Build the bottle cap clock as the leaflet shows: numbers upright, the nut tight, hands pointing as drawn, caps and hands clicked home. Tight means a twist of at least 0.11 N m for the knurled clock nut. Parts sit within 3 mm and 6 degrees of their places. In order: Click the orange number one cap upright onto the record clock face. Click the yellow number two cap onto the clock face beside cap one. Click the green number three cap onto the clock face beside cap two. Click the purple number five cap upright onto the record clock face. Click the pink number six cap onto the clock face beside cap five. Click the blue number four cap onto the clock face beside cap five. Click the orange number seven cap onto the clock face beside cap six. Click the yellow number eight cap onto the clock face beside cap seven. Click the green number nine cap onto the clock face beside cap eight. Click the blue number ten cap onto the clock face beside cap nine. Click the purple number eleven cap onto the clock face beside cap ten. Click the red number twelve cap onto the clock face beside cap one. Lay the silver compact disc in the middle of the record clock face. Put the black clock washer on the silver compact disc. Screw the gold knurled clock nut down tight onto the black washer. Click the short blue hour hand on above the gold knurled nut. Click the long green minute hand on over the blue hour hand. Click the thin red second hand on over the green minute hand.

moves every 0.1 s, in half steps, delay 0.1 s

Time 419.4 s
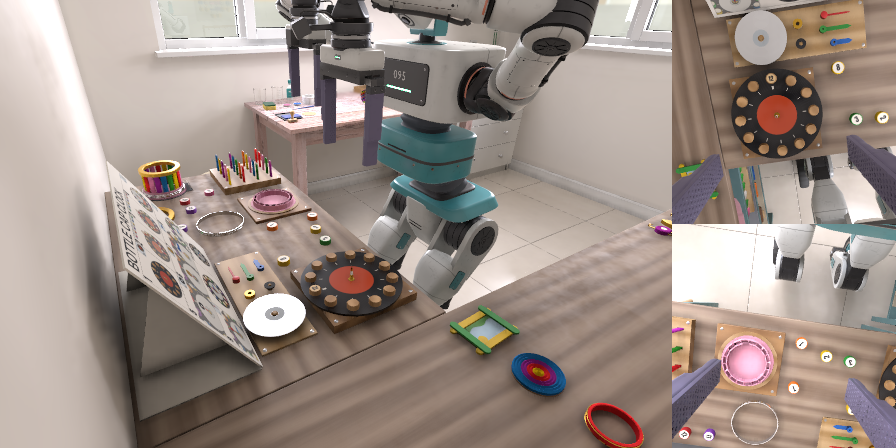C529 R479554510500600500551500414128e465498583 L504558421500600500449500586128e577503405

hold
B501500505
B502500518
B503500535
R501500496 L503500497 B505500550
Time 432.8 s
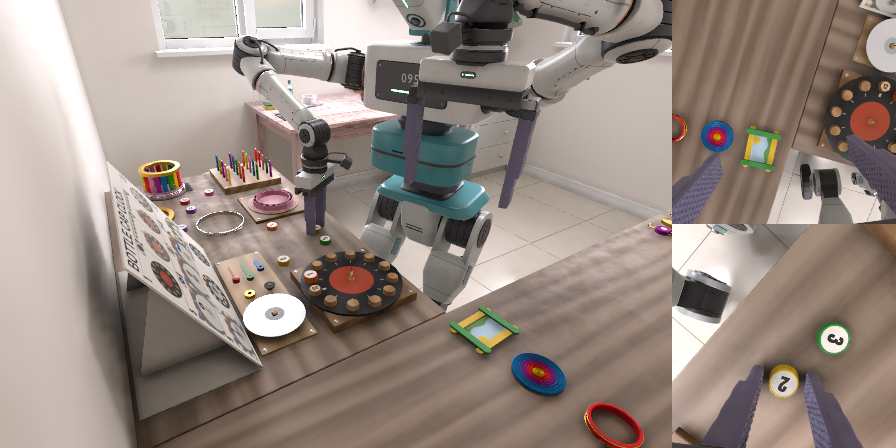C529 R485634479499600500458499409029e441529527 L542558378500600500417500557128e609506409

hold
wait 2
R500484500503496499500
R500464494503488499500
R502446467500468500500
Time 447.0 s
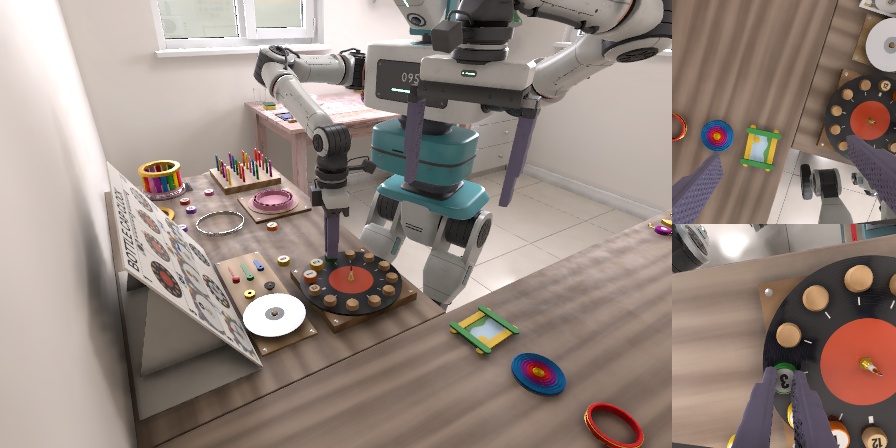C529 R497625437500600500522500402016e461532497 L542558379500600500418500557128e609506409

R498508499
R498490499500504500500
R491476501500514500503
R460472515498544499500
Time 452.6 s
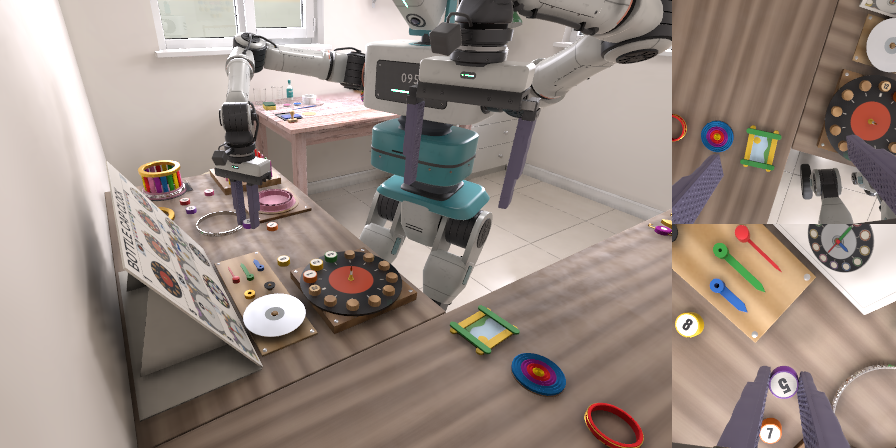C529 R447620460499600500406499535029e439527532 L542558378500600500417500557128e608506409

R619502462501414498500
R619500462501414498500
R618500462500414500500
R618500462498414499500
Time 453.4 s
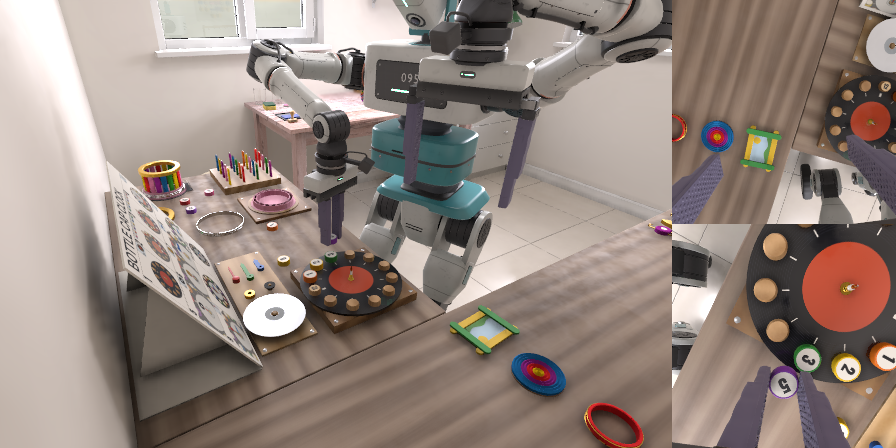C529 R503620442499600501450500413029e459530499 L542558378500600500418500557128e609505409

R598504469499428497500e561516446
R569510477499448497500e547514462
R537514487498466499500
R513510494498484499500
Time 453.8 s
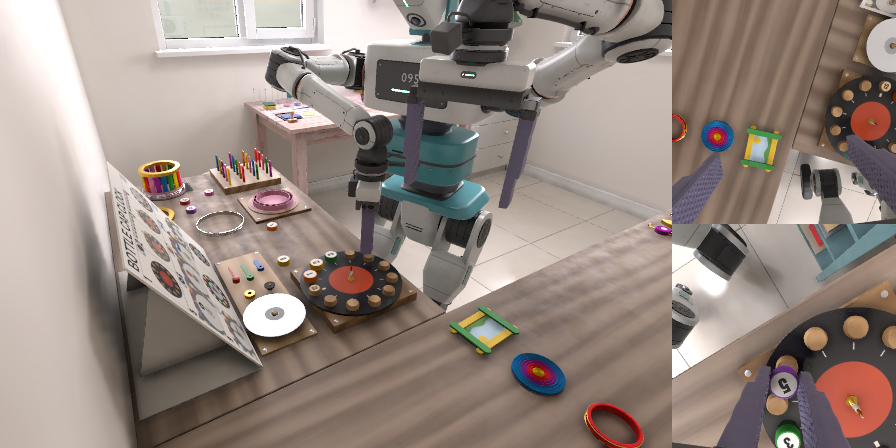C529 R518622437500600500490500400029e470533490 L542558378500600500417500557128e609505409

R503504499
hold
hold
R498510499500500500500
R498520499502498501500
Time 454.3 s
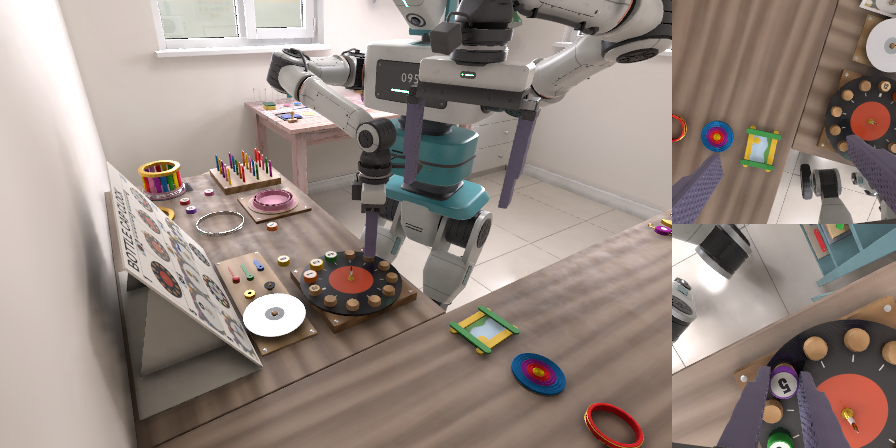C529 R519623437500600500492500400029e470533490 L542558378500600500418500557128e609505409

R498522499
R500520500500500500510
R500514500498500499505
hold
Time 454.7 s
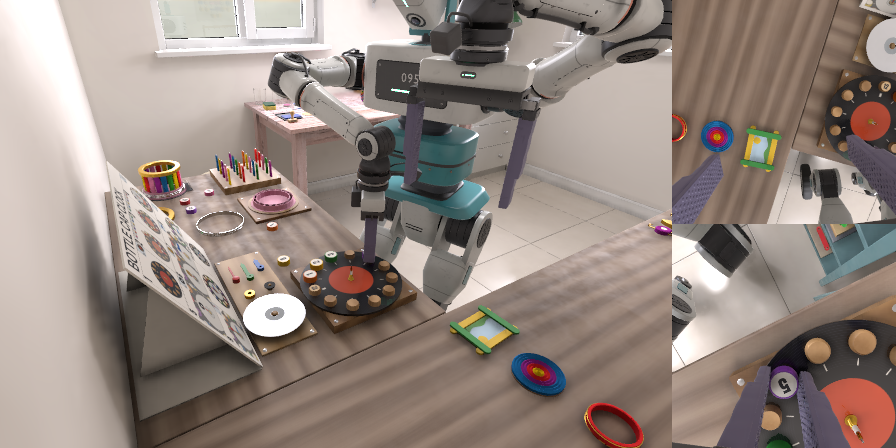C529 R519627437500600500493500400029e470536490 L542558378500600500417500557128e609505409

hold
hold
hold
R500496500
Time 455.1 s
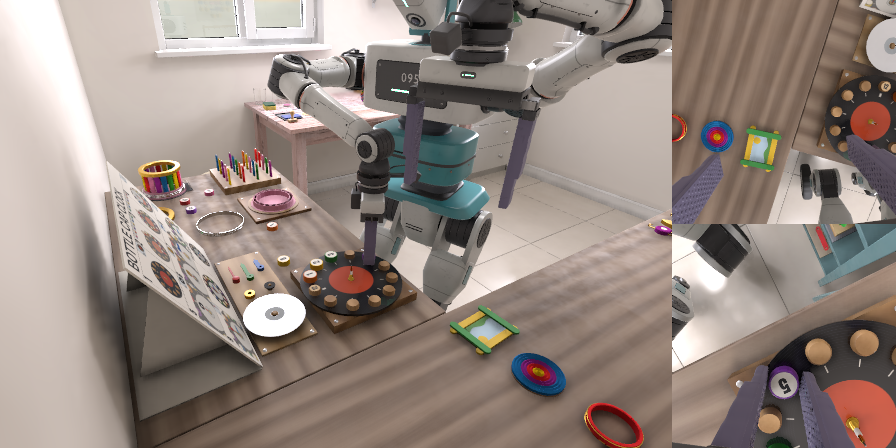C529 R518628437500600500493500400034e470536490 L542558378500600500417500557128e609505409

R500486500
R500478500
R500482500
R499490502
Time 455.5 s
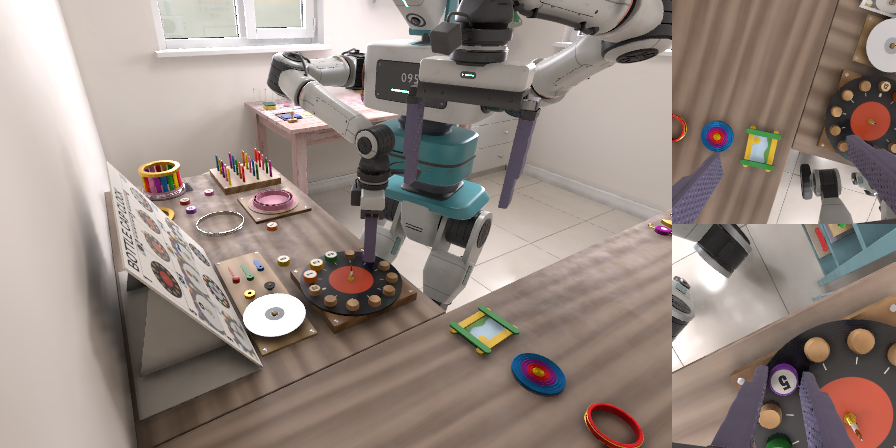C529 R519625437500600500493500400034e470535490 L542558378500600500417500556128e609505409

hold
hold
R498500499502500501482
hold
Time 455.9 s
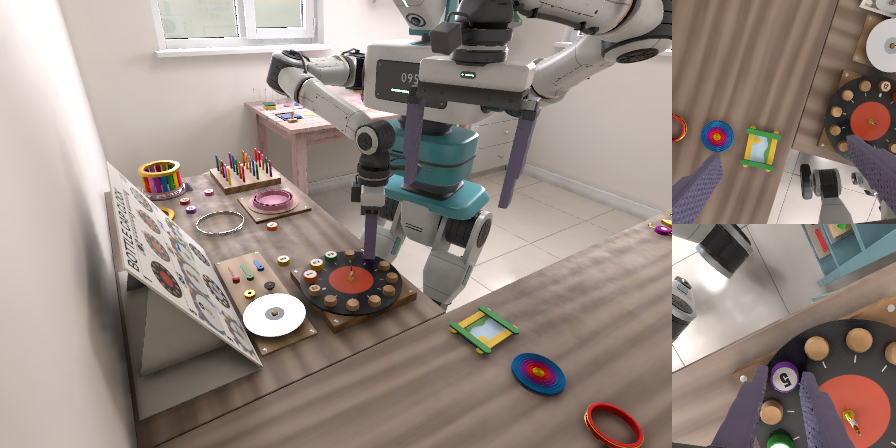C529 R518624437500600500493500400034e470534490 L542558378500600500417500557128e609505409

R502500501500500500500
R502500501
hold
hold
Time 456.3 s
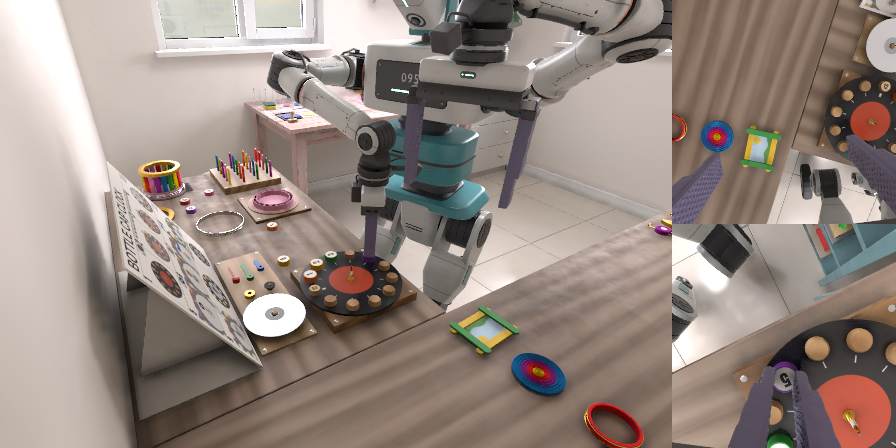C529 R519624437500600500493500400016e470534490 L542558378500600500417500557128e609505409

hold
R500506500
R500512500
R500520500
R500524500
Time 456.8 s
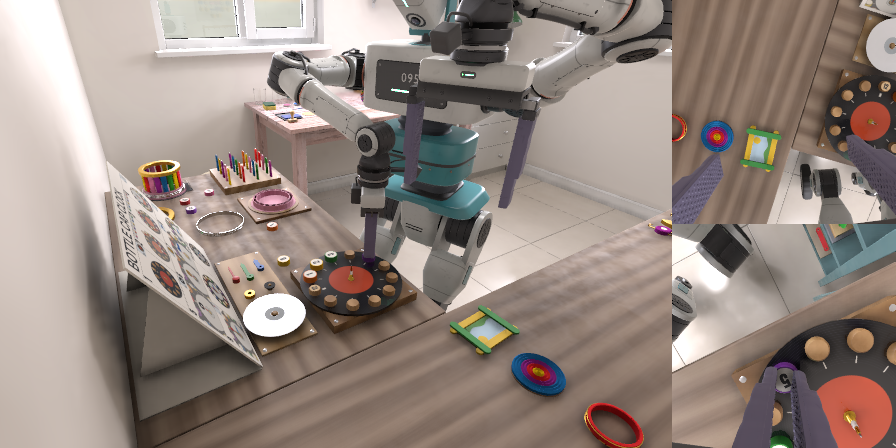C529 R518625437500600500493500400016e470535490 L542558378500600500417500557128e609505409

R500532500
R500536500
hold
hold
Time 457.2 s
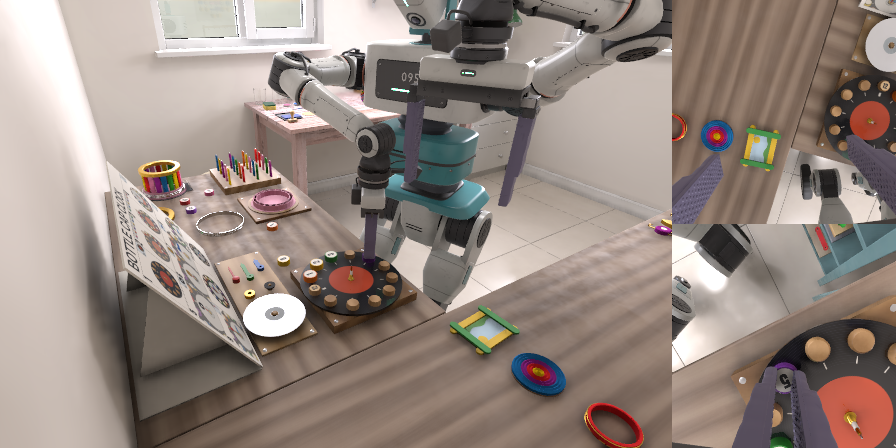C529 R519625437500600500493500400016e470535490 L542558379500600500418500557128e609505409

R500522500
R500506500
R500488500
R495466502500498500503
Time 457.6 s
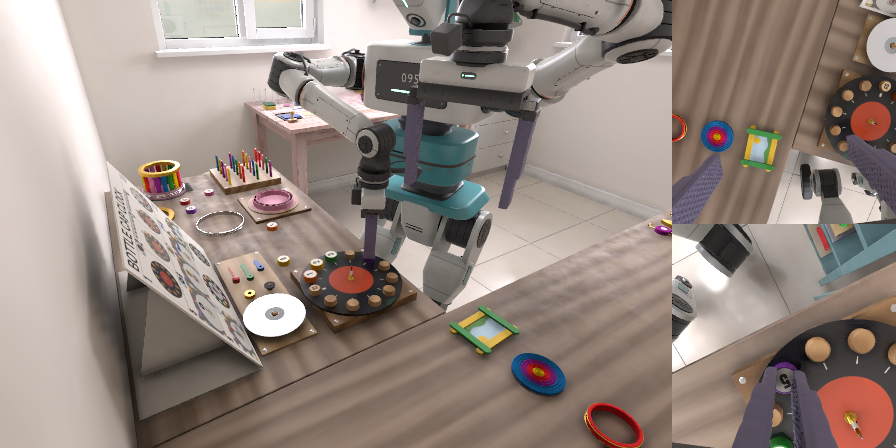C529 R518625437500600501493501400016e470535490 L542559378500600500417500556128e609506409

R475436520498494499500
R450422541498490499505
R423440560500488500500
R407468575502488501500
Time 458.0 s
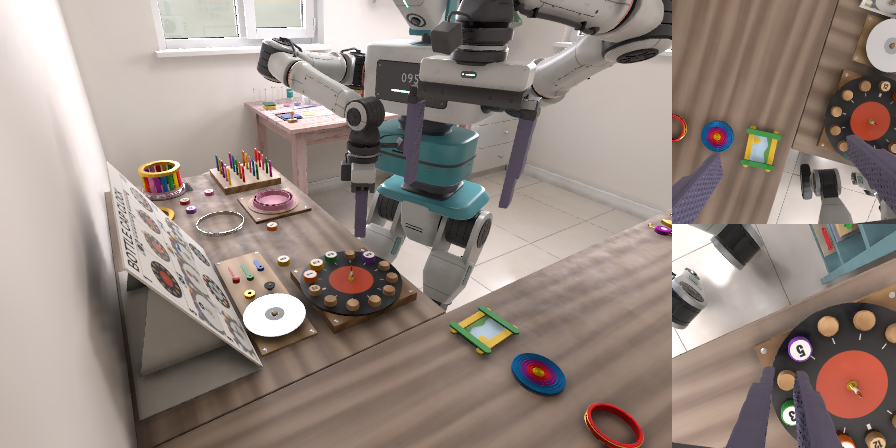C529 R511611443500600499498499400021e463528496 L542558378500600500418500557128e609505409

R399488583502490501500
R397496585502490501505e430490604
R395500584502488501500e438496611
R397502583502488501500e447504615
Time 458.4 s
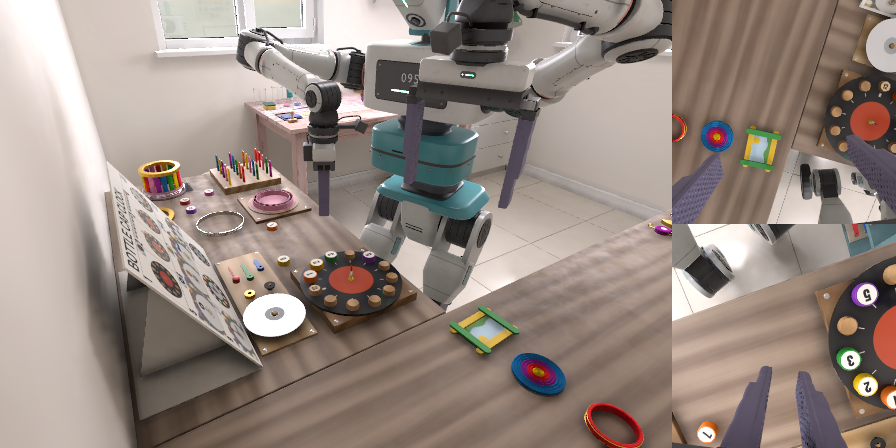C529 R486608463500600499508499400026e443524523 L542558378500600500418500557128e609505409

R397502585502488501500e460506615
R397500583502488501505
R397500583502488501500
R397502585502488501500
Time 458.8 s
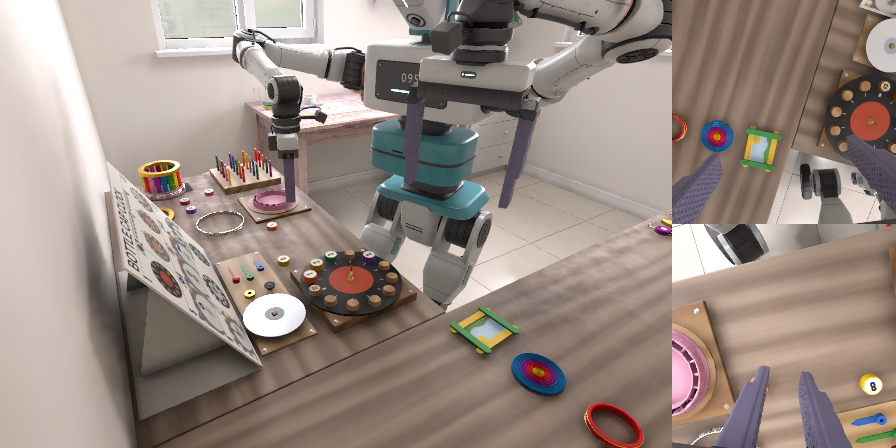C529 R464608481500600499517499401031e436527550 L542558378500600500417500557128e609505409

R397500583502488501500
R396500582502490501504
R396500582502490501500e516514592
R397500583502488501500
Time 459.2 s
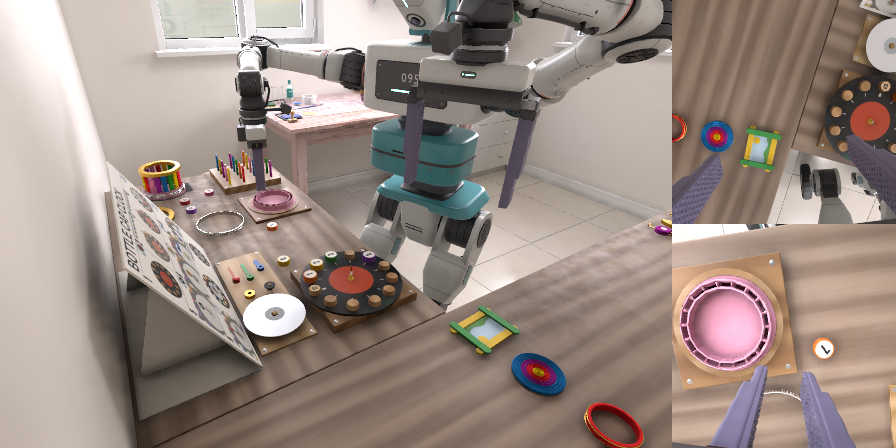C529 R441609500501600499525499403035e438532574 L542558378500600500417500557128e609505409

R398500581501488503500
R396500582501488503505
R396500582502488501500
R397502583502488501500
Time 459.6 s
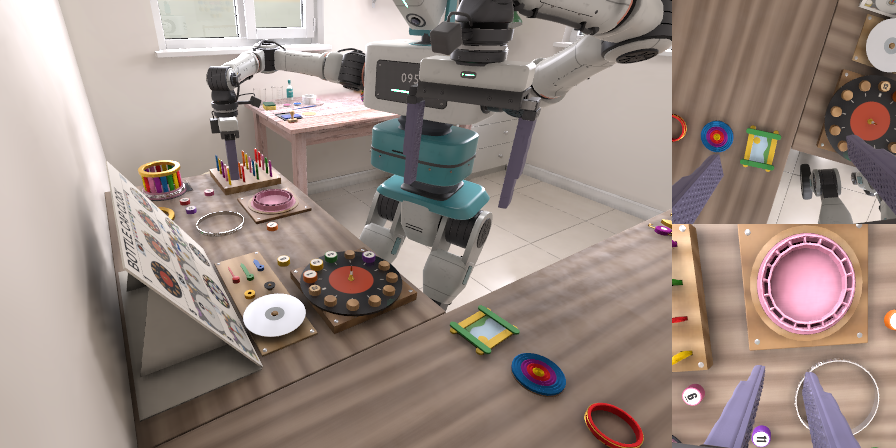C529 R419608518501600499534499406040e442537589 L542558378500600500417500557128e609505409

R398506581501488503500
R401516578501488503504
R420546563501490503500
R443574542501492503500
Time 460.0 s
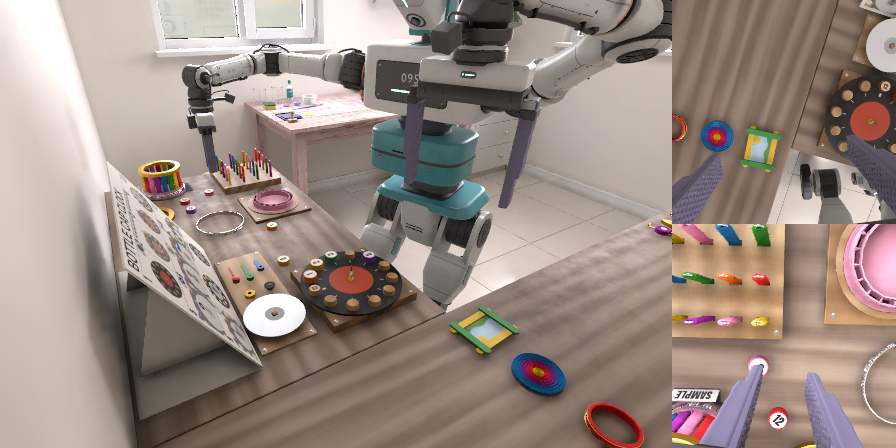C529 R399613534501600499542499409044e445539593 L542558378500600500417500557128e609505409

R469572520
R490552505501498503500
R499526497
hold
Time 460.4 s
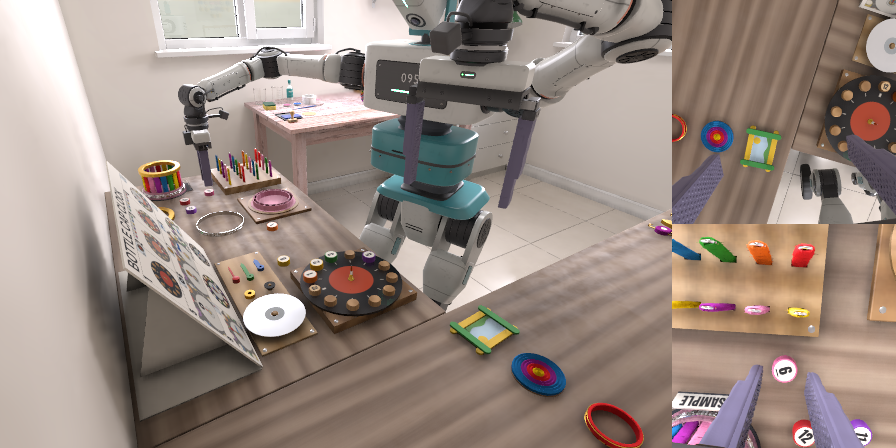C529 R395625537500600500544500410044e444540591 L542558378500600500417500556128e609505409

hold
hold
R501518498
R503534499e497498492
R502540501e495500490
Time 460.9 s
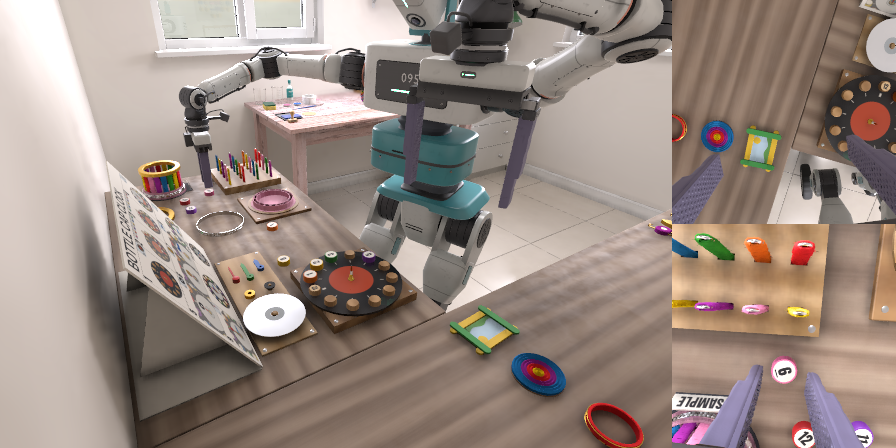C529 R395628537500600500544500410044e443540591 L542558378500600500418500557128e609505409

R500536500e495502492
R500524500e496504494
Re498500499
hold
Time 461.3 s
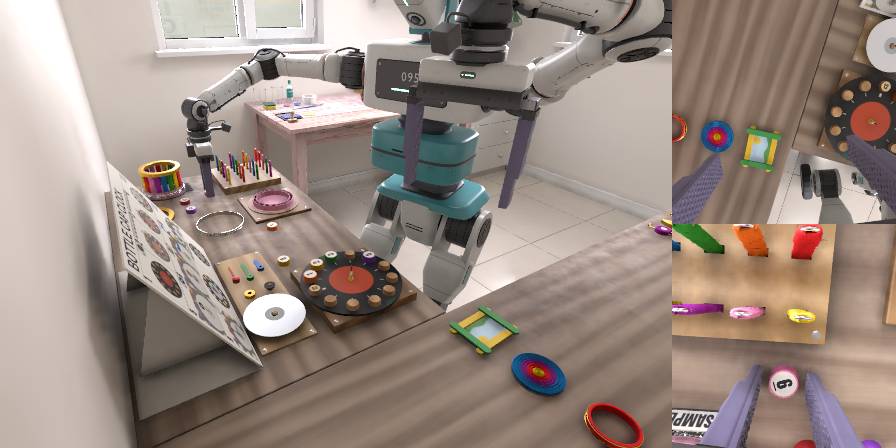C529 R395634537500600500544500410044e442541589 L542558378500600500417500557128e609505409

R500498500500500500474
R500500500
hold
hold
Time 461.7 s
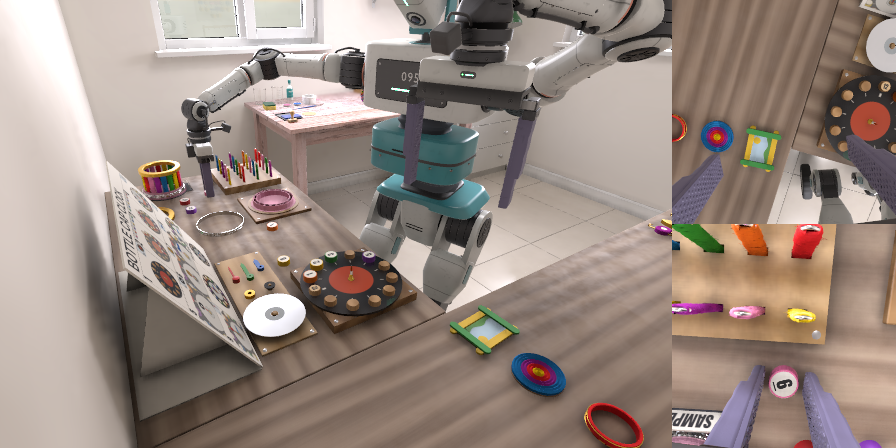C529 R395634537500600500544500410029e442541589 L542558378500600500418500557128e609505409

hold
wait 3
R500482500
R500460500
R500428500
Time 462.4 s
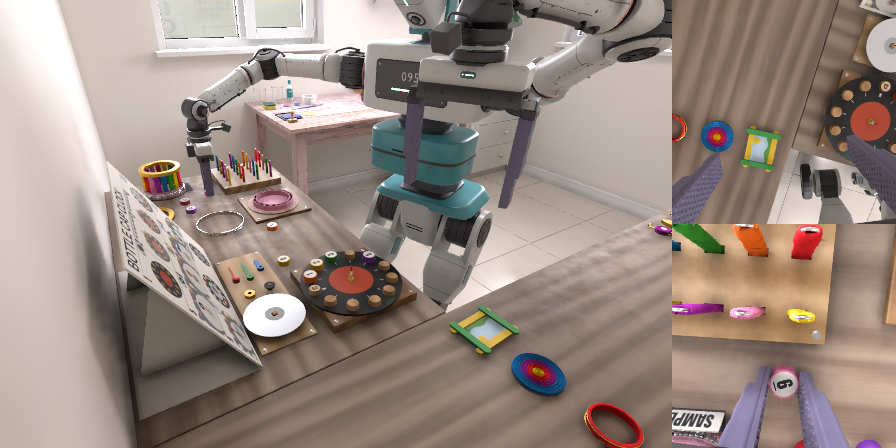C529 R395631537500600500544500410029e443540590 L542558378500600500417500557128e609505409

R504404495500502500500
R530406477500516500500
R559424452501530498500
R579456434501538498500
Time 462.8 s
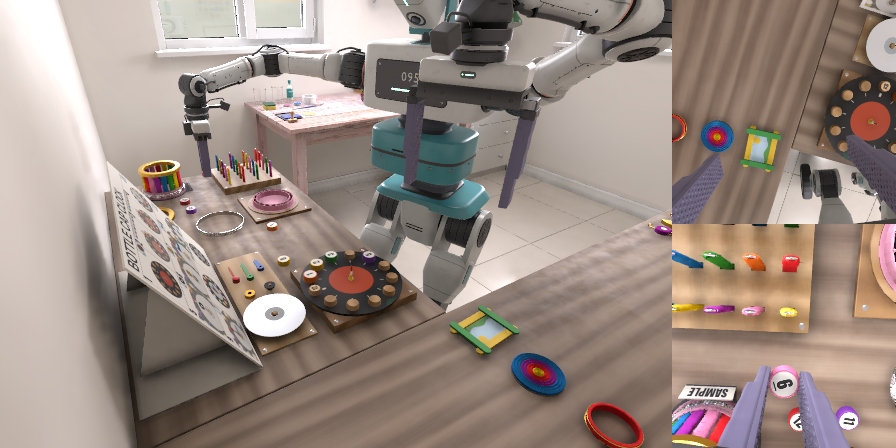C529 R399612533499600499536500407029e445539593 L542558378500600500417500557128e609505409

R592484424501538498500
R597498422501536498500e486486469
R599500420498538499500e484476459
R600500419498538499500e480478452
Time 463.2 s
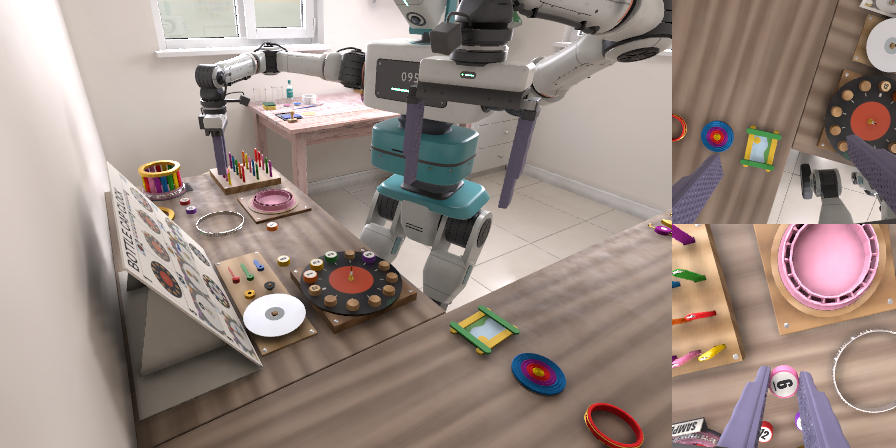C529 R419608517499600501509501400029e442535587 L542558378500600500417500556128e609505409

R597502420499538497500e478480440
R597504420499538497500
R597502420498538499500
R597500420498538499500
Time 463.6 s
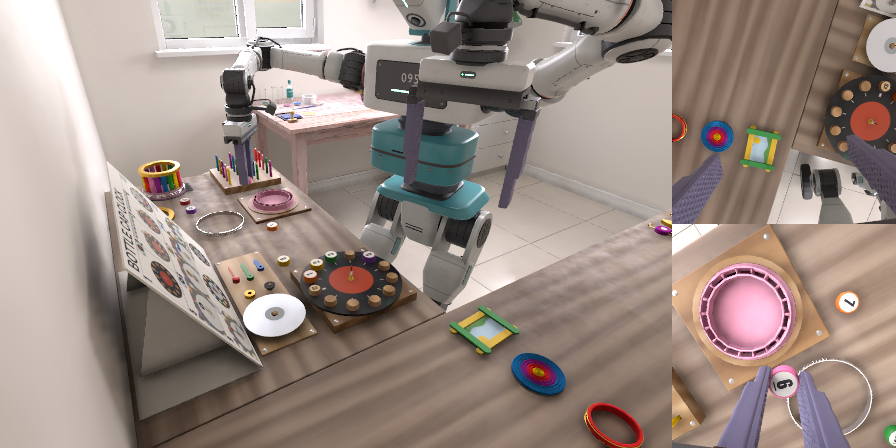C529 R440609500499600501480500402029e437531571 L542558378500600500418500557128e608505409

R599500422499538497500e491476402
R597500420499538497500e498476394
R597500422498538499500e508476391
R597500422498538499500
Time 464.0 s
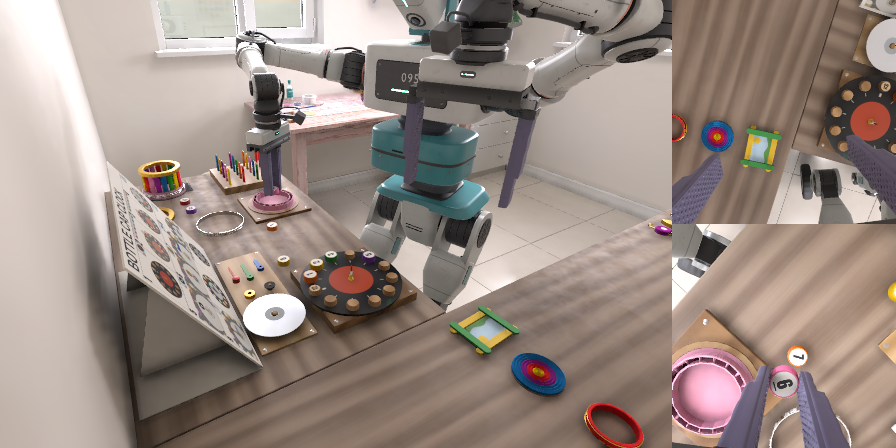C529 R462609482499600501453501412029e436525547 L542558378500600500417500557128e608506409

R597500420498538499500
R597500420498538499500
R595500421498538499500
R595500421498538499500e553492396
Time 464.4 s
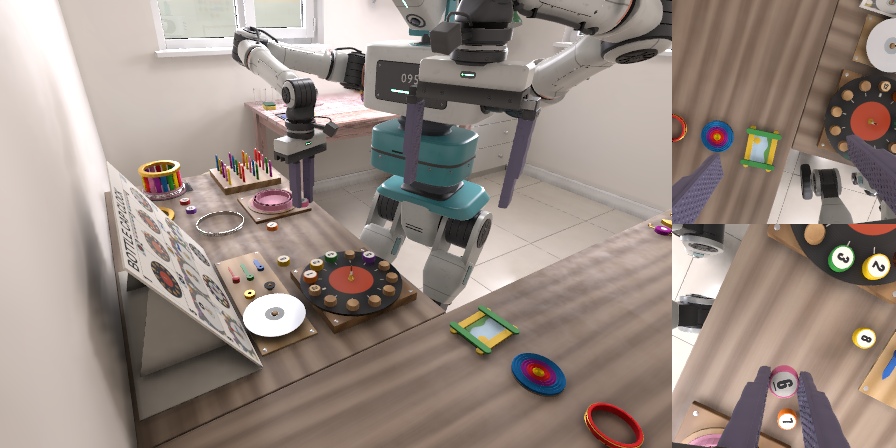C529 R480609467499600501433500426029e441524528 L542558378500600500417500557128e608506409

R597500422498538499500e562494402
R597500420498538499500e570498407
R597502420498538499500
R595508421498538499500
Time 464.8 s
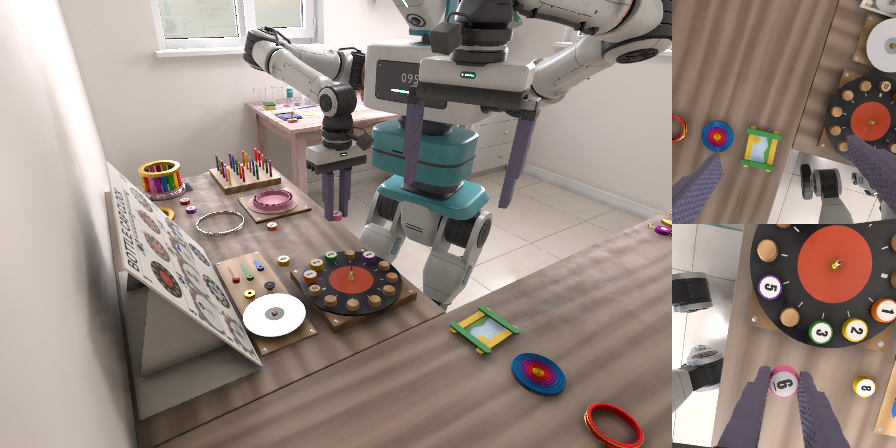C529 R504609447500600501413500451029e460523500 L542558378500600500417500556128e608506409

R592518424498536499500
R582540433496536500500
R564558445496534500500
R536556467498524499500
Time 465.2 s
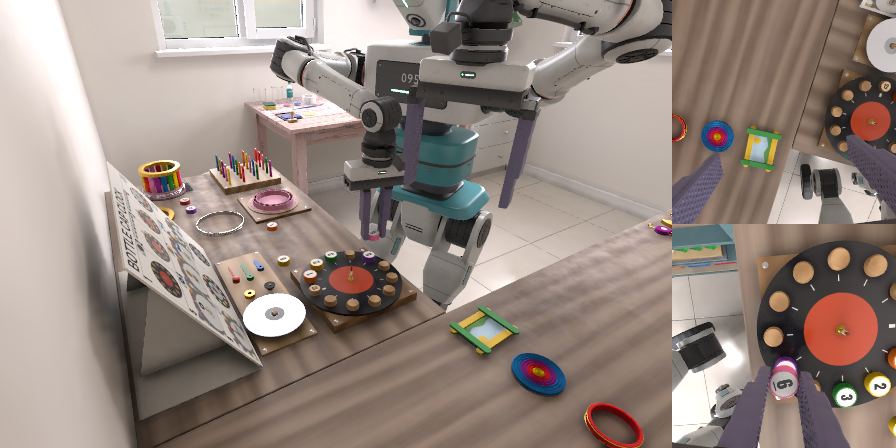C529 R524615432500600501403500477029e478530486 L542558378500600500417500556128e609505409

R512544485498514499500
R500524496
R497508501500502500500
hold
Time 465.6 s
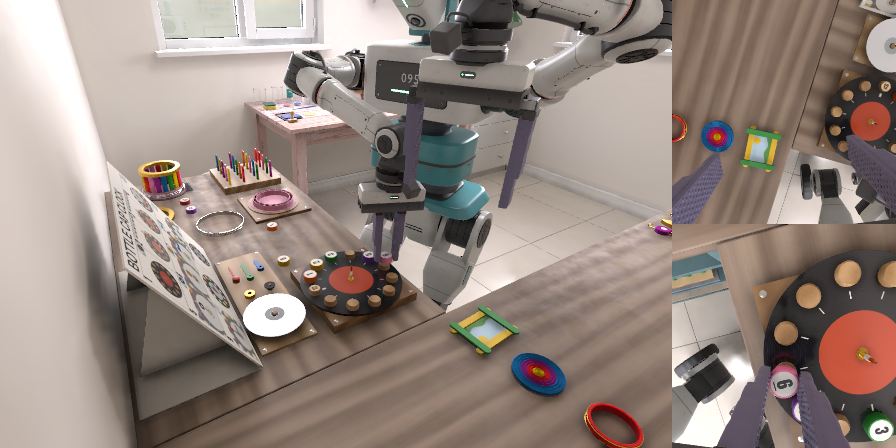C529 R527623429500600500401500486029e481534484 L542558378500600500418500557128e608505409

hold
R498508499
R497518497
R499522497498500499500
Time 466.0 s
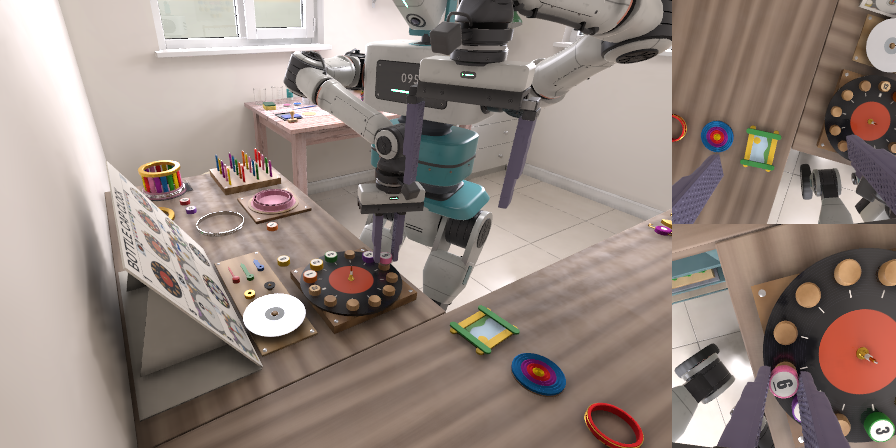C529 R527623429500600500401500487029e481534484 L542558378500600500417500557128e609506409

R498520499498500499510
R497512501500500500505
hold
hold
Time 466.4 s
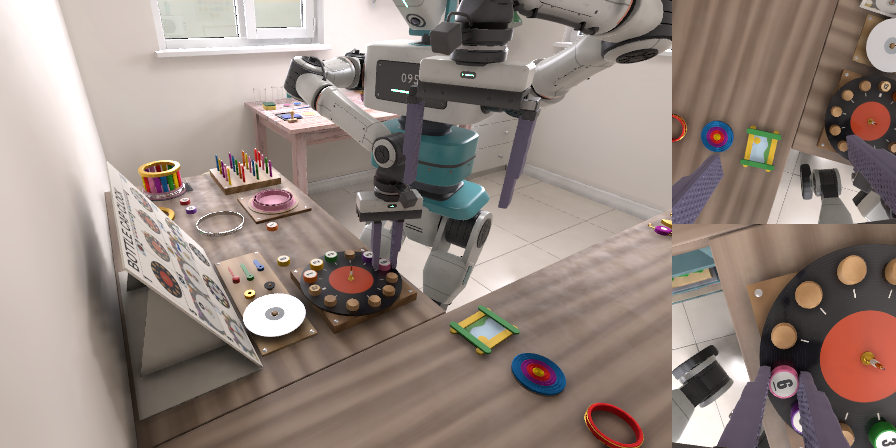C529 R526627429500600500401500487037e481536484 L542558378500600500417500557128e609506409

hold
hold
R500498500
R500488500
R500478500
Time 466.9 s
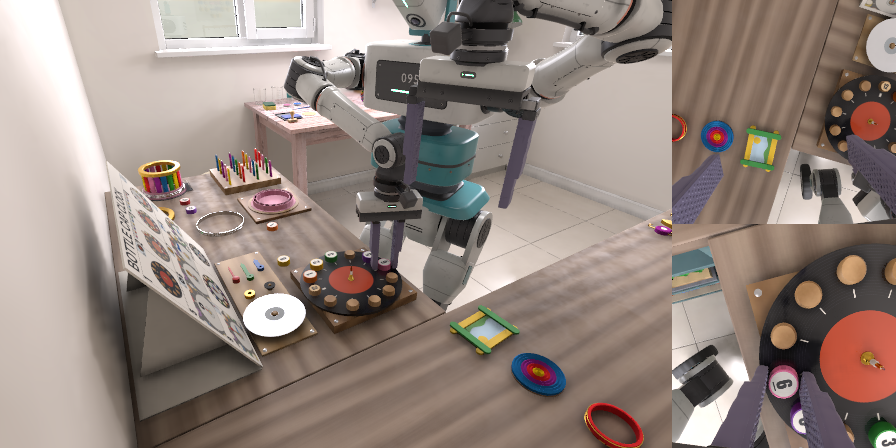C529 R526627429500600500401500487034e481536484 L542558378500600500417500556128e609506409

R500482500
R500490500
hold
hold
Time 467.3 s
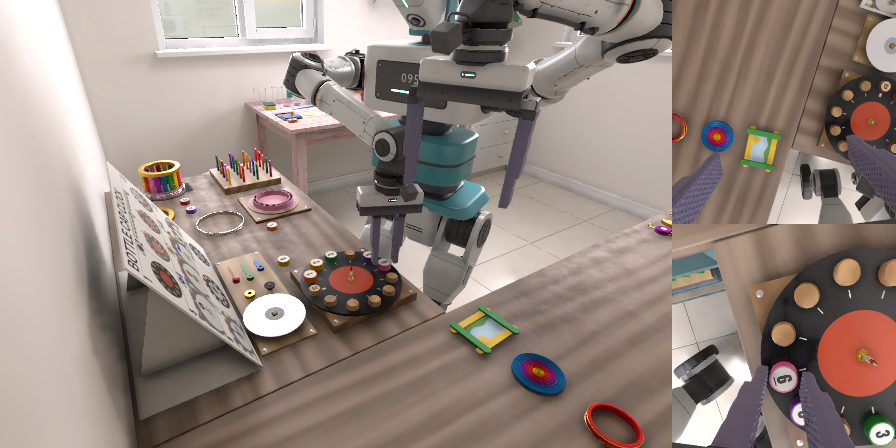C529 R526624429500600500401500487034e480534484 L542558378500600500417500557128e609506409

R500500500500500500482
hold
hold
hold
hold
